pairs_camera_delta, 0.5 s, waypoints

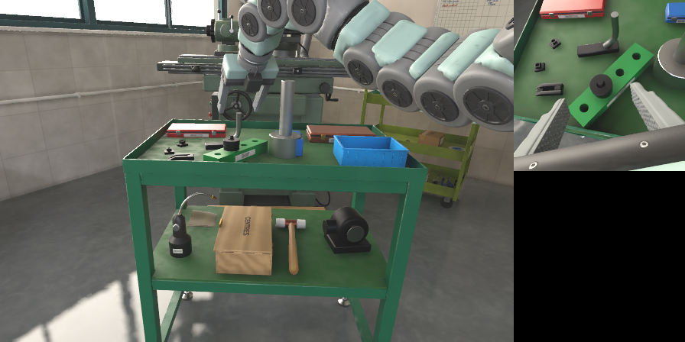R -43 -159 837, -23 49 84, 94 -10 32, 79. Base. Camera 316, 2 -93 -35

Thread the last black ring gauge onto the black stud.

position x=+1 y=-5 z=-7 rotation rx=-0.4 ry=+0.1 rz=-0.1 grip=+11 | base forward=+0 left=+0 turn_left=+0.0
